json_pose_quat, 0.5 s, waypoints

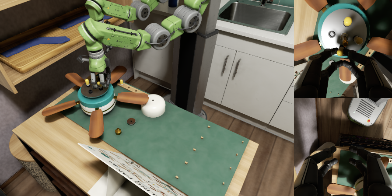R 463 -156 138, -1 0 -100, -45 89 0, 31, tips 18 -24 146, 18 23 146, -18 23 146, -18 -23 146. L 620 152 169, -1 0 -100, -75 -66 1, 7, tips 19 6 142, 18 -18 147, -18 -4 145, -18 4 144. Base. Camera 888 878 786, -41 -59 -69, -81 59 -3
{"right": {"position": [0.463, -0.156, 0.138], "rotation": [0.003, 0.232, -0.973, -0.001], "gripper": 0.031, "thumb": [0.018, -0.024, 0.146], "index": [0.018, 0.023, 0.146], "middle": [-0.018, 0.023, 0.146], "ring": [-0.018, -0.023, 0.146]}, "left": {"position": [0.620, 0.152, 0.169], "rotation": [0.003, 0.911, -0.412, -0.005], "gripper": 0.007, "thumb": [0.019, 0.006, 0.142], "index": [0.018, -0.018, 0.147], "middle": [-0.018, -0.004, 0.145], "ring": [-0.018, 0.004, 0.144]}, "base": [0.000, 0.000, 0.000]}

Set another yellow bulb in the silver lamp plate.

{"right": {"rotation": [0.002, 0.232, -0.973, -0.001]}, "left": {"position": [0.620, 0.153, 0.164], "gripper": 0.000, "thumb": [0.018, -0.027, 0.118], "index": [0.018, 0.040, 0.096], "middle": [-0.018, 0.043, 0.096], "ring": [-0.018, -0.043, 0.097]}}
